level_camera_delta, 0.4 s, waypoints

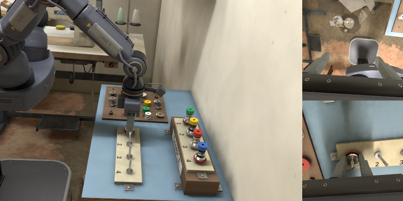R -10 565 889, 0 100 0, 6 0 -100, 29. L -201 327 1464, 0 100 0, 9 0 -100, 110. Base. Camera 1451, 5 46 89, 99 -11 0

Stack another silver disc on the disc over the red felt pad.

R500497501500500500515 L500500500
